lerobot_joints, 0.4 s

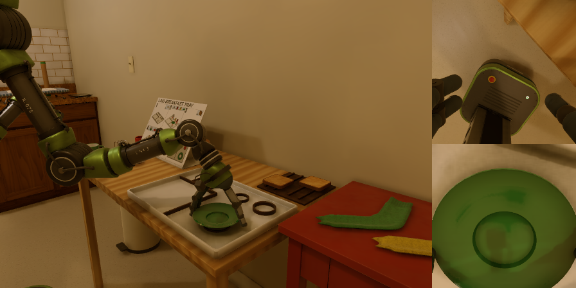R joints 58 16 94 -19 -73 -153, 336 -699 796, -1 -2 -100, -7 100 -1, 126, tips 0 -77 145, 12 74 146, -12 73 146. L joints 4 -8 136 40 -108 129, 388 177 870, 0 0 -100, 40 -91 0, 84, tips 0 51 145, 12 -50 147, -12 -50 147. Torso joints 548. Base. Camera -272 -1095 1201, 81 53 -27, 54 -84 -2
{"right_j1.pos": 58.0, "right_j2.pos": 16.1, "right_j3.pos": 93.6, "right_j4.pos": -18.9, "right_j5.pos": -73.3, "right_j6.pos": -153.1, "right_grip.pos": 100, "right_thumb_x.pos": 0.0, "right_thumb_y.pos": -77.2, "right_thumb_z.pos": 144.6, "right_index_x.pos": 11.5, "right_index_y.pos": 74.1, "right_index_z.pos": 146.1, "right_middle_x.pos": -11.5, "right_middle_y.pos": 73.3, "right_middle_z.pos": 146.4, "left_j1.pos": 4.5, "left_j2.pos": -7.9, "left_j3.pos": 135.9, "left_j4.pos": 39.6, "left_j5.pos": -107.7, "left_j6.pos": 128.9, "left_grip.pos": 66, "left_thumb_x.pos": 0.0, "left_thumb_y.pos": 50.8, "left_thumb_z.pos": 145.4, "left_index_x.pos": 11.5, "left_index_y.pos": -49.8, "left_index_z.pos": 147.0, "left_middle_x.pos": -11.5, "left_middle_y.pos": -49.8, "left_middle_z.pos": 147.0, "t1.pos": 547.6, "forward.pos": 0.0, "left.pos": 0.0, "turn_left.pos": 0.0}

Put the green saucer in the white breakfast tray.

{"right_j1.pos": 57.9, "right_j2.pos": 15.8, "right_j3.pos": 92.9, "right_j4.pos": -19.1, "right_j5.pos": -72.3, "right_j6.pos": -152.6, "right_grip.pos": 95, "right_thumb_x.pos": 0.0, "right_thumb_y.pos": -70.6, "right_thumb_z.pos": 147.4, "right_index_x.pos": 11.5, "right_index_y.pos": 70.4, "right_index_z.pos": 147.4, "right_middle_x.pos": -11.5, "right_middle_y.pos": 66.9, "right_middle_z.pos": 148.6, "left_j1.pos": 4.5, "left_j2.pos": -7.9, "left_j3.pos": 135.9, "left_j4.pos": 39.6, "left_j5.pos": -107.7, "left_j6.pos": 128.9, "left_grip.pos": 67, "left_thumb_x.pos": 0.0, "left_thumb_y.pos": 51.1, "left_thumb_z.pos": 145.3, "left_index_x.pos": 11.5, "left_index_y.pos": -50.2, "left_index_z.pos": 147.0, "left_middle_x.pos": -11.5, "left_middle_y.pos": -50.2, "left_middle_z.pos": 147.0, "t1.pos": 547.6, "forward.pos": -0.2, "left.pos": 0.0, "turn_left.pos": 0.0}
